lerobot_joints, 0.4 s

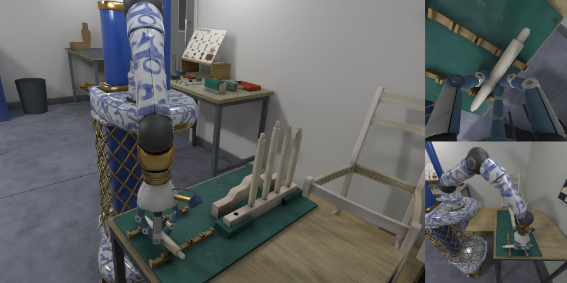R joints 30 61 4 81 -5 37 66, 549 -248 34, 3 0 -100, 0 -100 0, 12, tips 0 -21 145, 6 9 141, -6 9 141. Torso joints 570. Base. Camera 991 -510 493, -67 63 -39, 66 75 7
{"j1.pos": 30.0, "j2.pos": 60.7, "j3.pos": 4.1, "j4.pos": 81.0, "j5.pos": -4.6, "j6.pos": 36.6, "j7.pos": 65.9, "grip.pos": 9, "thumb_x.pos": 0.0, "thumb_y.pos": -20.7, "thumb_z.pos": 145.3, "index_x.pos": 5.7, "index_y.pos": 9.3, "index_z.pos": 140.7, "middle_x.pos": -5.5, "middle_y.pos": 9.3, "middle_z.pos": 140.9, "t1.pos": 570.0, "forward.pos": 0.0, "left.pos": 0.0, "turn_left.pos": 0.0}

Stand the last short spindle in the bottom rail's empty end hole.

{"j1.pos": 23.9, "j2.pos": 48.8, "j3.pos": 1.7, "j4.pos": 101.7, "j5.pos": -2.9, "j6.pos": 12.1, "j7.pos": 72.5, "grip.pos": 0, "thumb_x.pos": 0.0, "thumb_y.pos": 4.8, "thumb_z.pos": 131.6, "index_x.pos": -11.4, "index_y.pos": -6.9, "index_z.pos": 126.4, "middle_x.pos": 12.1, "middle_y.pos": -6.9, "middle_z.pos": 126.4, "t1.pos": 569.9, "forward.pos": 0.1, "left.pos": -0.1, "turn_left.pos": 0.0}
